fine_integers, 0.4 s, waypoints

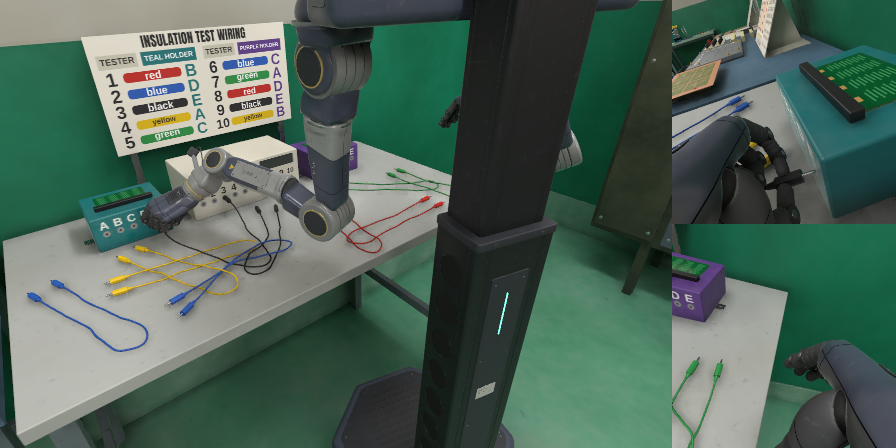R 445 -337 154, -4 40 -91, 100 9 0, 96, tips 15 -12 123, 21 106 124, 4 106 125, -13 107 122, -28 104 102. L 409 562 31, 33 30 -90, 29 -93 -21, 1, tips 17 -35 106, 21 -56 108, 7 -46 62, -10 -44 55, -22 -42 50. Base. Camera -575 468 532, 81 -31 -50, -38 -93 -3
44451,-33687,15385,-18957,-20701,-3996,9600,1494,-1203,12306,2111,10565,12424,395,10633,12532,-1254,10669,12163,-2815,10436,10223,40880,56178,3100,-28044,-3615,-5392,109,1719,-3474,10620,2096,-5591,10818,658,-4576,6207,-998,-4350,5514,-2218,-4247,5031,0,0,0

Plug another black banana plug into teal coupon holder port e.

44413,-33691,15400,-18955,-20702,-4009,9600,1492,-1200,12307,2112,10562,12425,393,10631,12533,-1256,10666,12164,-2816,10434,10224,41689,55962,3589,-27985,-3661,-5505,42,1911,-4781,9916,2143,-4358,10026,658,-4525,6261,-1004,-4364,5556,-2165,-4206,5072,-5,1,4
